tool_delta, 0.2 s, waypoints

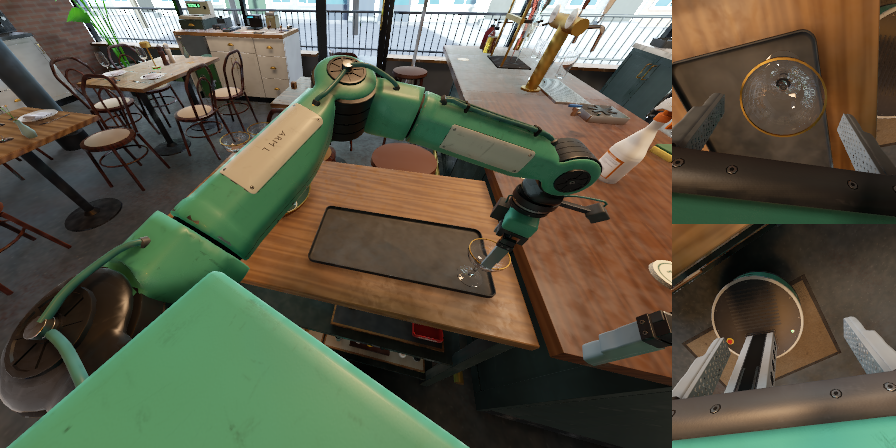R 339 283 29, 1 100 0, 84 -1 -53, 110. L 363 417 310, 0 100 -1, -60 0 -80, 110. Base. Camera 564, 0 74 67, 100 1 0

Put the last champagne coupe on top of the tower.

R500500500500500500500 L501499503500500500500 B500500500
